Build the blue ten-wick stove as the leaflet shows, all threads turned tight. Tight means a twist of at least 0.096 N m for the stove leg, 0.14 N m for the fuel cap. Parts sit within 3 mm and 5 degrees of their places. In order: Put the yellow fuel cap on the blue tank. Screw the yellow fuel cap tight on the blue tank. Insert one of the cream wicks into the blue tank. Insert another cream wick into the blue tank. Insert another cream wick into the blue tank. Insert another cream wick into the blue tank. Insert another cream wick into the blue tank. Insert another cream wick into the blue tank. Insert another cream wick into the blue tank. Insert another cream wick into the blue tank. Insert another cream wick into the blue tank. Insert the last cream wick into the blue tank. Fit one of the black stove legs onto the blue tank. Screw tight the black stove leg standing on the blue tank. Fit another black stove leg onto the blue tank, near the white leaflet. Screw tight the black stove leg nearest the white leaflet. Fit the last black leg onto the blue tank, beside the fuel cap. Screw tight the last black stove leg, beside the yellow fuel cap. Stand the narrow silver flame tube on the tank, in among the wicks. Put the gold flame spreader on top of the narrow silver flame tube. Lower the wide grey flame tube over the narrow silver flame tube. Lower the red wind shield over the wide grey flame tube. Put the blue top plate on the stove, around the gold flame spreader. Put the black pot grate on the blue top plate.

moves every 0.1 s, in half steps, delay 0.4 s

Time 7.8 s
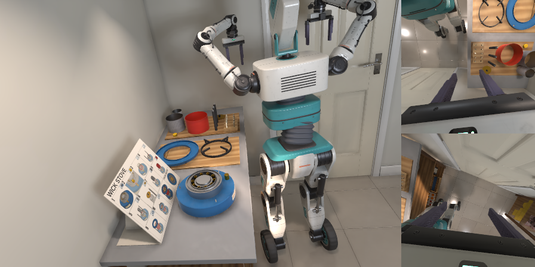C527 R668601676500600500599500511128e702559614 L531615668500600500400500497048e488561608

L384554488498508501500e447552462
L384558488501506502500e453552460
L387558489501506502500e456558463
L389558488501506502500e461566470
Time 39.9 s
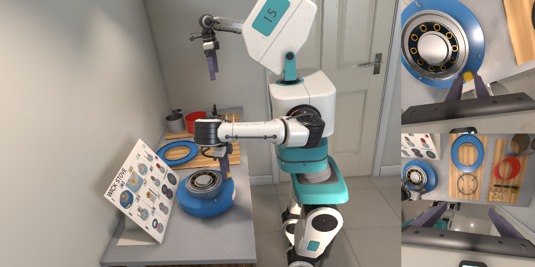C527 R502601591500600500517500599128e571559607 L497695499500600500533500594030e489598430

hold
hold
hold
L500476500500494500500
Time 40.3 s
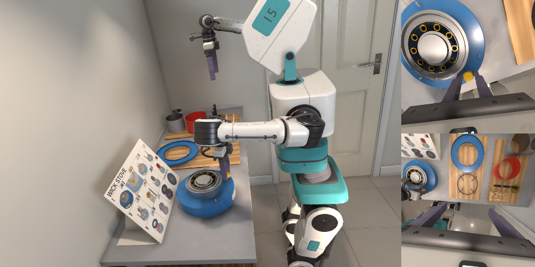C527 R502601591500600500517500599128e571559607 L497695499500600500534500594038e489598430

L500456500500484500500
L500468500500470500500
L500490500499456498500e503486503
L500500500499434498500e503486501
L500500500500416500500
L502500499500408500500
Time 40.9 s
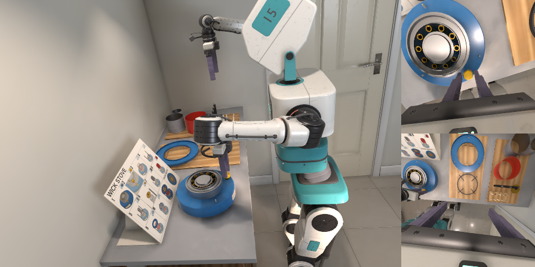C527 R502601591500600500517500599128e571559607 L497690499500600500528500596038e489596429

L500500500500406500500e503490507
L500500500500406500500
L500500500499406498500e505484507
L500500500499406498500
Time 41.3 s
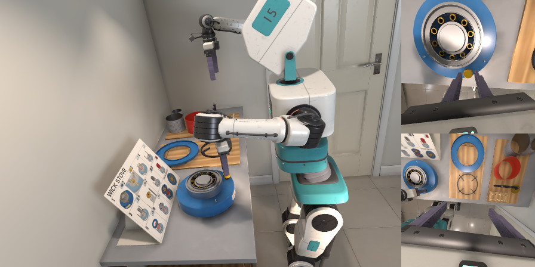C527 R502601591500600500517500599128e571559607 L497689499500600500481500598038e490593429

L500500500500406500500
L500500500500406500500e505486507
L500500500500406500500
L501500502499406498500
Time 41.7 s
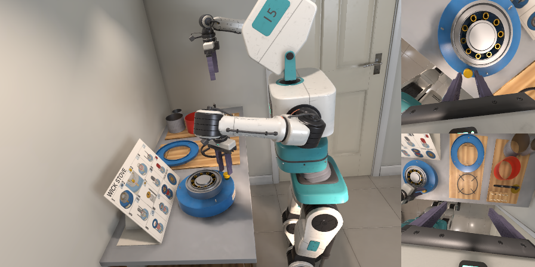C527 R502601591500600500517500599128e571559607 L497689499500600500417500555038e491590430

L500500500499406498500e506484511
L498498501498406501500
L500500500500406500500
L502500499500406500500e507482508
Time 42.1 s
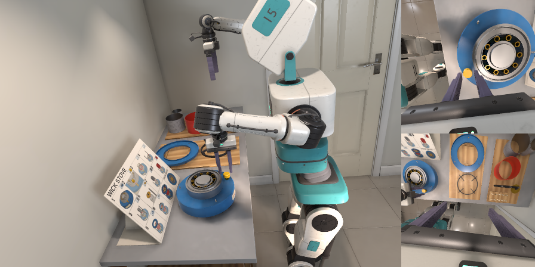C527 R502601591500600500517500599128e571559607 L497689499500600501400500496038e492588431

L500504500499412498500
L500522500499438498500
L500538500500468500481
L500532500500488500500e497508514
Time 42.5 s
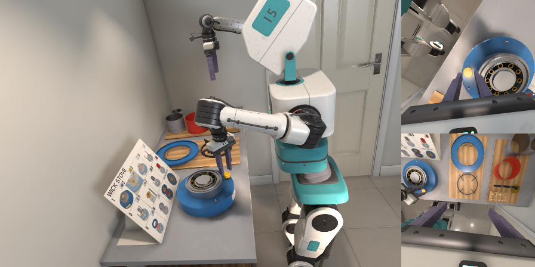C527 R502601591500600500517500599128e571559607 L497689499500600500427500432038e493585433

L500514500
hold
hold
hold
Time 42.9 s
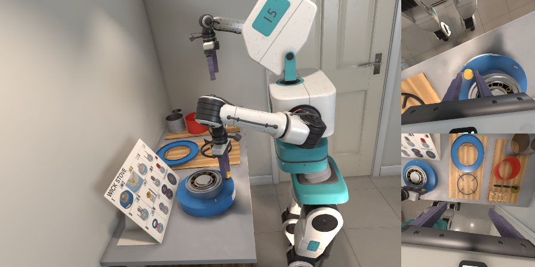C527 R502601591500600500517500599128e571559607 L497693499500600500466500406038e493585436

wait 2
L500500500500536500500
L500500500501572502500
L500500500503600501500e494516489
L500500500502614499500
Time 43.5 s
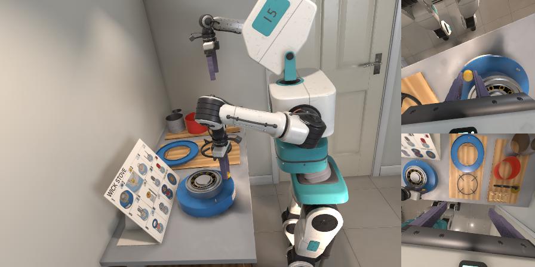C527 R502601591500600500517500599128e571559607 L497695499501600500467500406030e493585437

L500500500500618500500e494518489
L500500500500622500500
L500500500500622500500e495516491
L500502500500616500500
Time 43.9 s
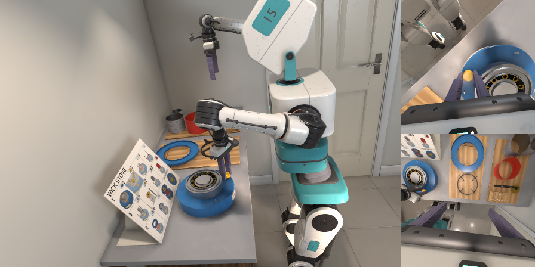C527 R502601591500600500517500599128e571559607 L497695499500600500430500429031e492587436

L500502500500590500500
L500500500502558499500e499506498
L500500500502530499500
hold
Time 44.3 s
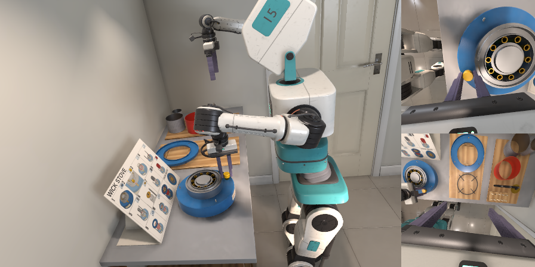C527 R502601591500600500517500599128e571559607 L497695499500600500400500509031e491591434

hold
L500500500500502500510
L500500500500502500507
hold
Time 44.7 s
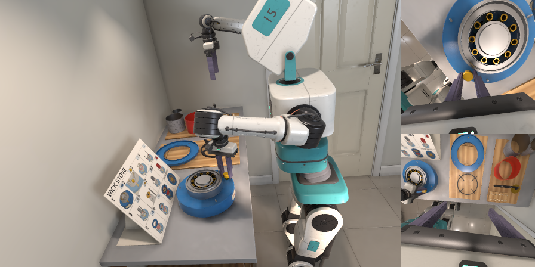C527 R502601591500600500517500599128e571559607 L497695499501600500415500552030e490592432

hold
L500498500
L500484500
L499466496
L498444477
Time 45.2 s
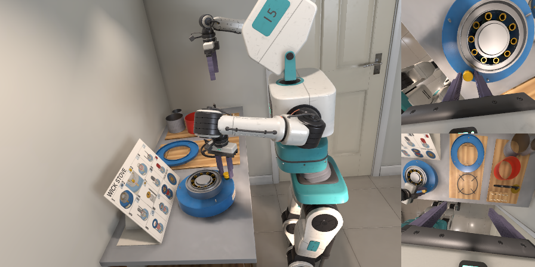C527 R502601591500600500517500599128e571559607 L497695499500600500415500553037e490592432

L498430456
L497424439e526456426
L497426429e533458417
L497428424
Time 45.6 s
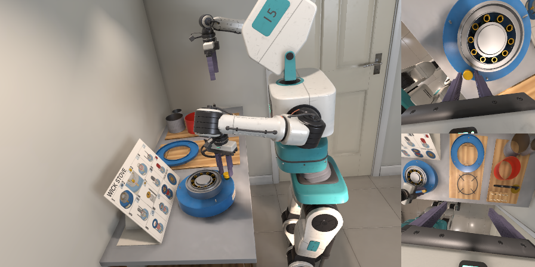C527 R502601591500600500517500599128e571559607 L497691499500600500415500553037e491591431

L498430422
L498432422
L496432420e551488419
L495434419e554492422
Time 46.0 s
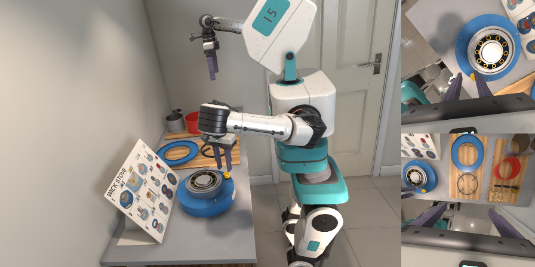C527 R502601591500600500517500599128e571559607 L496675487500600501415500553037e496582415

L497436418
L496436416
L496438414
L496444416
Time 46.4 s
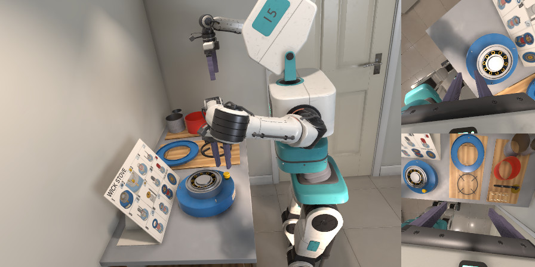C527 R502601591500600500517500599128e571559607 L496660470500600501416499553037e507579396

L497454422e547518455
L496474444
L497492465
L498500484
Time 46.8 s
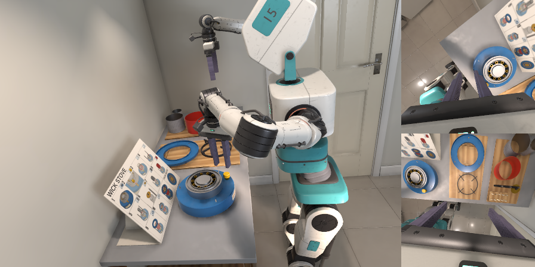C527 R502601591500600500517500599128e571559607 L495646451500600501416500554037e519581379

L498500494
hold
hold
hold
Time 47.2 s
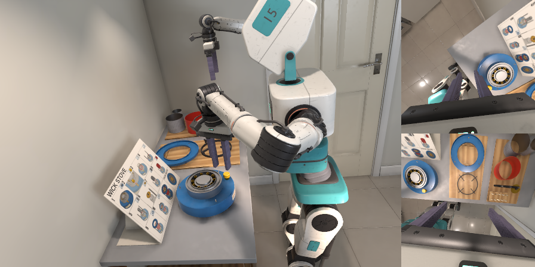C527 R502601591500600500517500599128e571559607 L495639438501600501415500553037e527586371

R501500502500502500500
R501500508499504503500
R502500516497510503500
R505500526497516503500
R508502533496520506500e525506510
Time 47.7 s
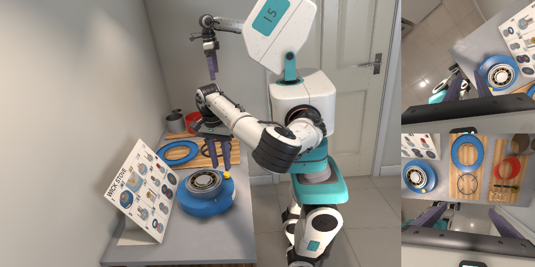C527 R502601591500600500517500599128e571559607 L495639438501600500415500553037e527586372

R508504540495526508500e535508513
R511504547493530509500e536512516
R514508555491534510500e539518519
R514514559489538511500e543524522
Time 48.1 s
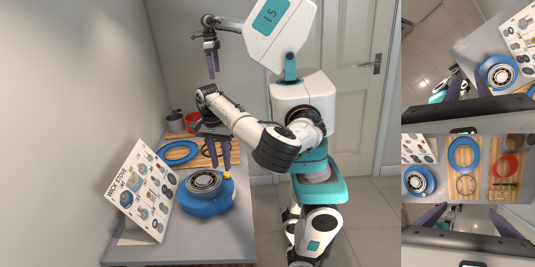C527 R503601596498600498526503597128e573561608 L495639438501600500415500553037e527586372

R517518562486542509500e545528524
R518524564483544511500e546534526
R518534564481546511500e547542527
R515542563478548510500e544548526
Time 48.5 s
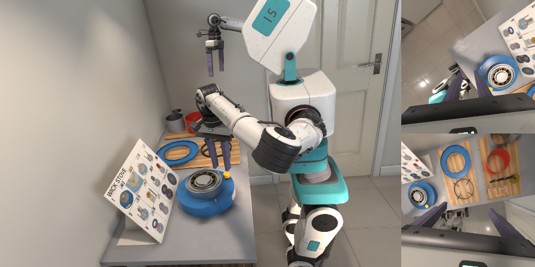C527 R505603608488599492551513585128e583565613 L495639438501600500415500553037e527586372

R511550558476548509500e540554526
R506560551472546506500e535562525
R500570540470546505500e529568526 L500500500
R492578531467544504500e522572524
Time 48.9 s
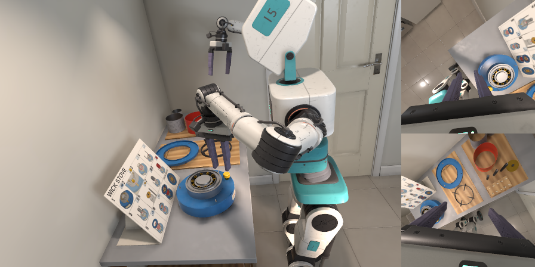C527 R509610622476596483575529559128e593574619 L495639438501600500415500553037e527586372

R480582516465542503500e510574522
R468586501463538499500e499576520
R458590484462534495500e485578518
R449588468463530492500e477580517
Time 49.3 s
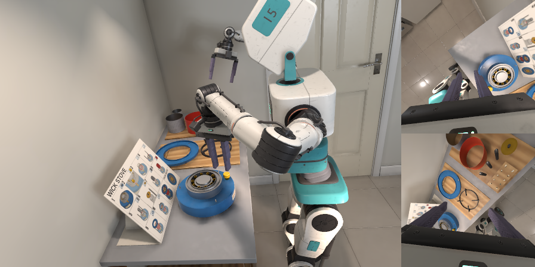C527 R509622630465590474587541527128e599585624 L495639438501600500415500553037e527586372

R443582455464526490500e466572511
R440574443467522487500e457564510
R443572434471518481500e449556506
R446562430474516478500e443542502
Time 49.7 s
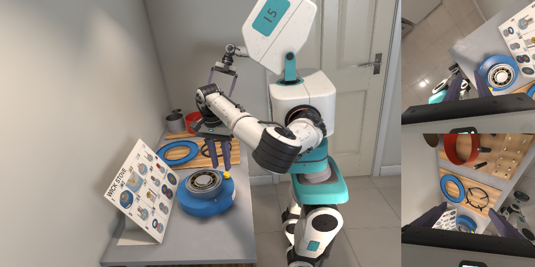C527 R500644628457580458590541485128e597607629 L495639438501600500415500553037e527586372

R451552431480514475500e438526500
R460548434487512471500e441516496
R468540437493510469500e436510494
R473534444497508469500e435500492
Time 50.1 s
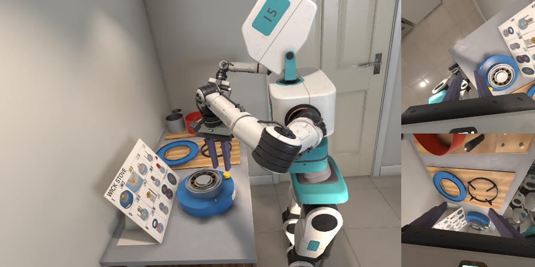C527 R488659614461575446591522465128e586619630 L495640438501600500415500553037e527586372

R475528452503508469500e441486490
R478520459508510471500e438480489
R482516468513512472500e444478487
R483510478516512475500e446470486
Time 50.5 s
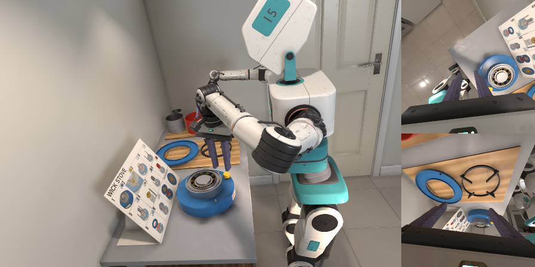C527 R480668600474578443590498457128e572621628 L495639438501600500415500553037e527586372

R482504487519512478500e452464486
R486498497523514481500e457460482
R487494505523516483500e461458482
R488490513524516485500e465456481
